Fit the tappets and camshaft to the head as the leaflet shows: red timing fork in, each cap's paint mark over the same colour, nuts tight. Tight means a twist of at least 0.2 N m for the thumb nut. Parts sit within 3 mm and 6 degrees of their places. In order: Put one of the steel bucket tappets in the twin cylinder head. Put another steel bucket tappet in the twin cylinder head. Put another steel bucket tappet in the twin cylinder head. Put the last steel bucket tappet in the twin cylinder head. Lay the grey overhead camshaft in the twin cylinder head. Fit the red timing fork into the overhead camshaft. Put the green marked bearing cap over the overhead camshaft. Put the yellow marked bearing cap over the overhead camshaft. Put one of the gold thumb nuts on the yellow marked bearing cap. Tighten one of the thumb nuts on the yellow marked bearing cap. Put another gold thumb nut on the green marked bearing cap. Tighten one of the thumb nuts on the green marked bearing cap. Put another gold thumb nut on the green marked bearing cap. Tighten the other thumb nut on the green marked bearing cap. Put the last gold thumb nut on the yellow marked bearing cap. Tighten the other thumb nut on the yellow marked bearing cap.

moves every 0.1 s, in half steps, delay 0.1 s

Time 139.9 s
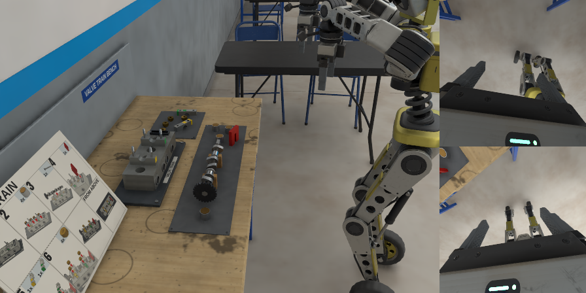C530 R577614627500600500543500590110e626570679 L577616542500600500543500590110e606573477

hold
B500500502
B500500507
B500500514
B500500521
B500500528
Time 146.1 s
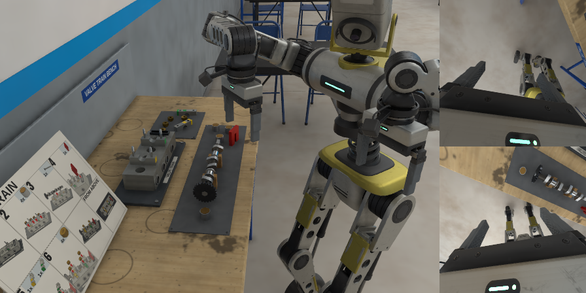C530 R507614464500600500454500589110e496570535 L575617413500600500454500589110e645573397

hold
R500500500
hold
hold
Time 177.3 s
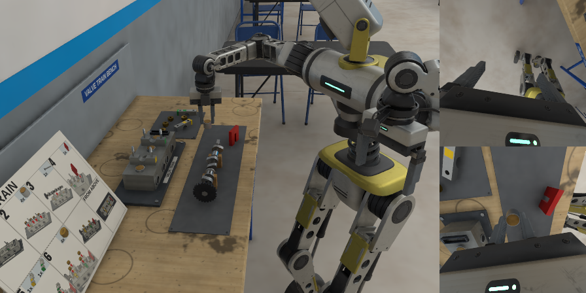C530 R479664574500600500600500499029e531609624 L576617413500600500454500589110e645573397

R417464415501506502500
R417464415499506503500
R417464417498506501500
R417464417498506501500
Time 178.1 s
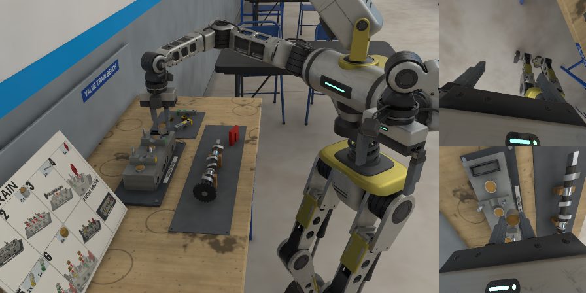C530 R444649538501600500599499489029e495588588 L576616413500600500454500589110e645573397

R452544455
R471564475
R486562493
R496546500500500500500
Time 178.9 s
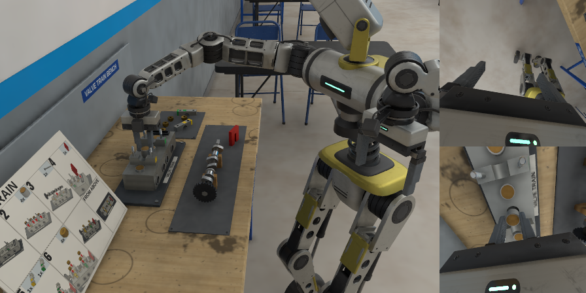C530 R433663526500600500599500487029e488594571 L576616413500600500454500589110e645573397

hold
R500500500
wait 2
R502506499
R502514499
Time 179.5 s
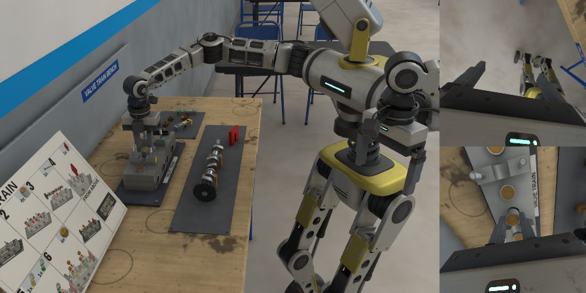C530 R433664527500600500599500487029e488594571 L576617413500600500454500589110e645573397

R501522502
R500522500
R500520500
R500516500
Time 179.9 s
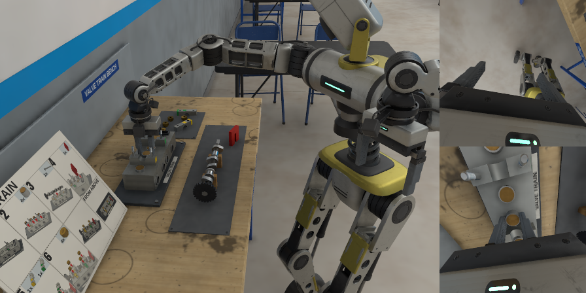C530 R433668527500600500599500487029e487596571 L576617413500600500454500589110e645573397

R500508500
hold
hold
R500502500500500500514
hold
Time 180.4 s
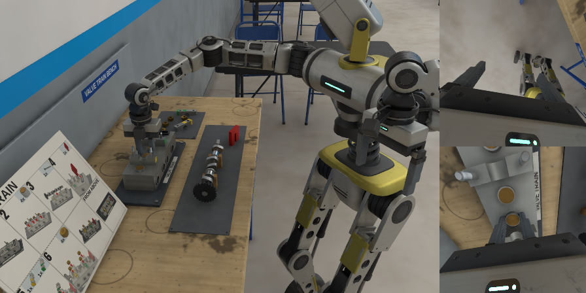C530 R433669527500600500599500487029e487597570 L576617413500600500454500589110e645573397

hold
hold
R502492499
R508478499
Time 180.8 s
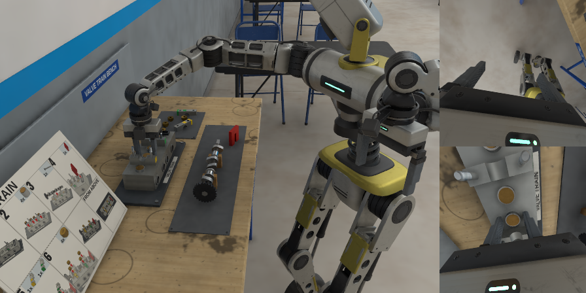C530 R433670527500600500599500487043e487597570 L576617413500600500454500589110e645573397

R527470493501500502500
R559472485502500506500
R589482480501500508508
R607488477501502508500
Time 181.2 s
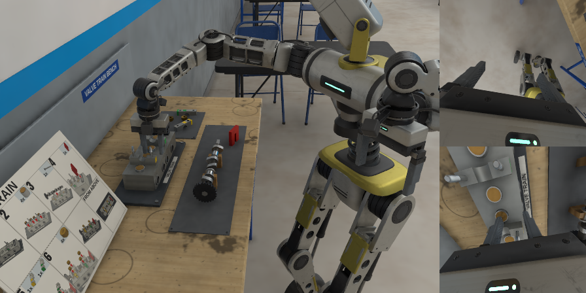C530 R442664524497600501599503487043e489593575 L576617413500600500454500589110e645573397

R616490473501502508500e519472536
R618490472501500508500
R618490472501500508500
R618492472501500508500
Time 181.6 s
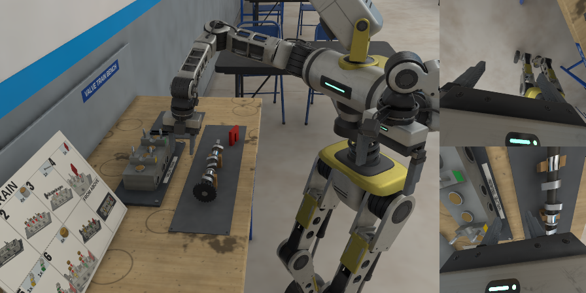C530 R466662519490599501599510487051e493587584 L576617413500600500454500589110e645573397

R604494476500500506500
R582500480501500504500
R551512488501500502500
R522526496
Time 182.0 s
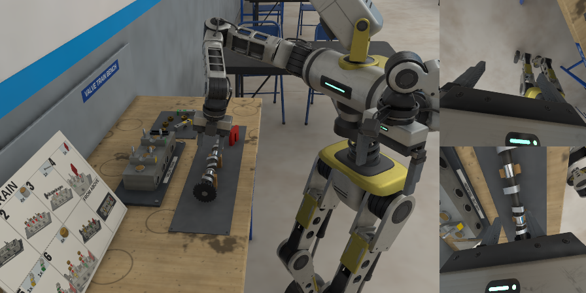C530 R486661514485599502598515487051e493585582 L576616413500600500454500589110e645573397

R504528499500500500500
R498520501
hold
R498502501
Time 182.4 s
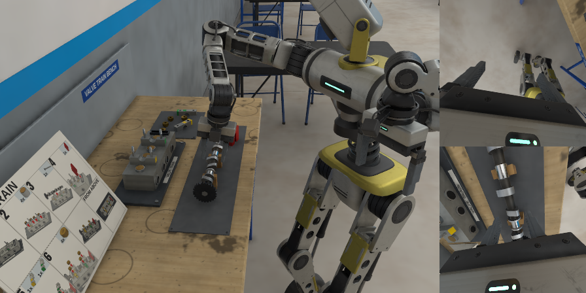C530 R487666514484599502598516487051e492587580 L576617413500600500454500589110e645573397

hold
R500502500
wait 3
R497512499
R496524500
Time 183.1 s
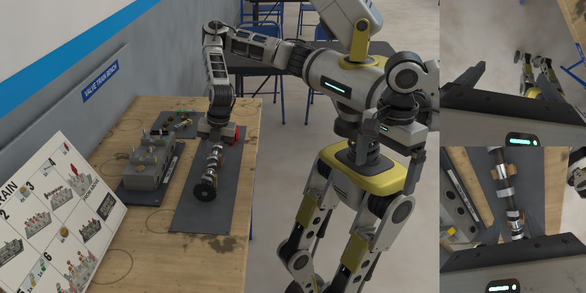C530 R487666514484599502598516487051e492587581 L576617413500600500454500589110e645573397

R494538500e494508490
R492542501
R494540500
R496530501
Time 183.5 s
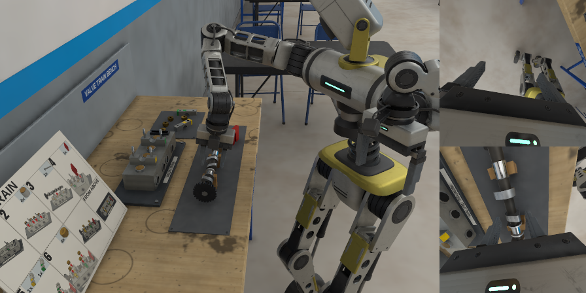C530 R486673514485599502598516487051e490589579 L576616413500600500454500589110e645573397

R498516501
hold
hold
R500500500500498500460
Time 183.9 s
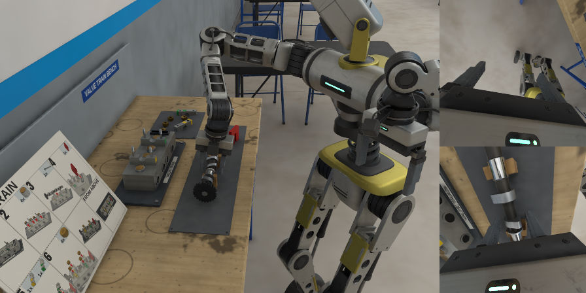C530 R485677514484599502598516487051e490591578 L576617413500600500454500589110e645573397

R500500500500498500460
R500500500500500500464
hold
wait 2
R498482501
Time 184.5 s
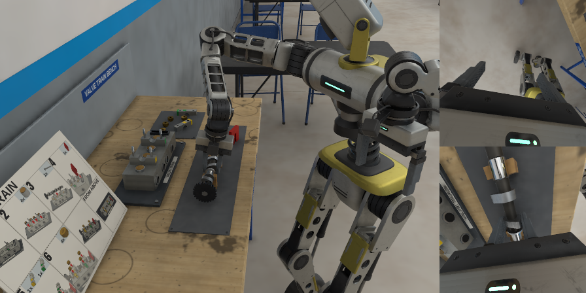C530 R485677514484599502598516487032e490591578 L576617413500600500454500589110e645573397

R494462500
R473430502
R455406507
R431416515
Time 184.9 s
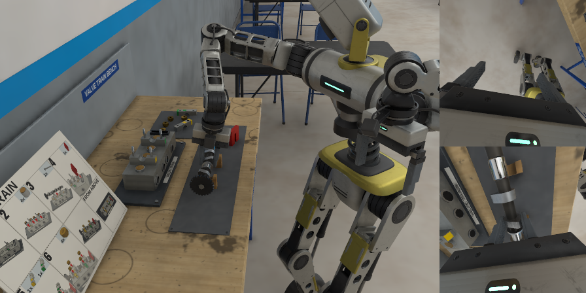C530 R482669515485599502598515488032e491589580 L575616413500600500454500589110e645573397

R413438520
R405454521e506492509
R405456521e501490497
R405458521e498490490
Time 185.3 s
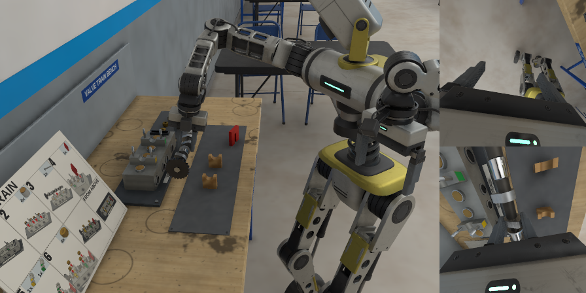C530 R464658519486599502598515488032e493586585 L575616413500600500454500589110e645573397

R403458521e497492486
R403458521e491498478
R407464520e488500470
R423492518e485506467
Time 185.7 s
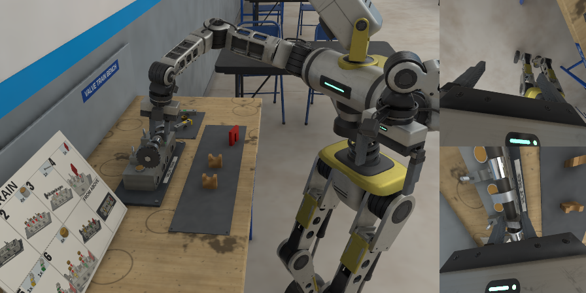C530 R443651524485599502598515488032e492585582 L575616413500600500454500589110e645573397

R443520514e485518474
R469534508e488518481
R490532502e494512491
R502520499
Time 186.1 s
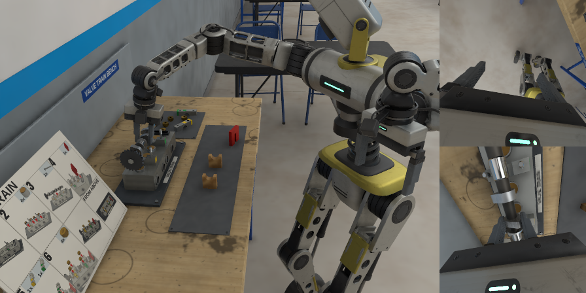C530 R432657526485599502598515487032e490588577 L575617413500600500454500589110e645573397

R504506499
hold
R504494499
hold
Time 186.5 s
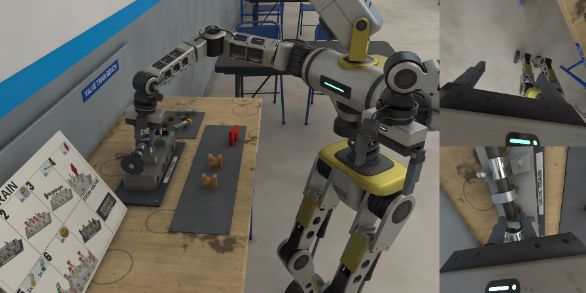C530 R432660526485599502598515487032e490590576 L575616413500600500454500589110e645573397

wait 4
R502488499
R504488499
hold
hold
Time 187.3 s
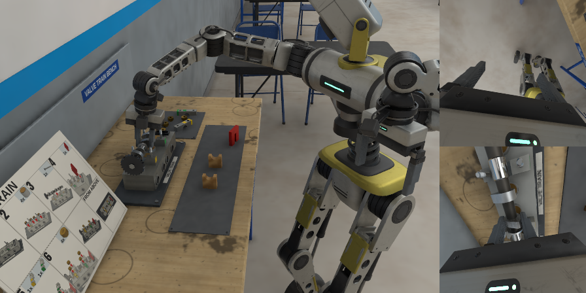C530 R432659526485599502598515487032e490590576 L575617413500600500454500589110e645573397

hold
R503496501
R503504501503500501500
R503512501
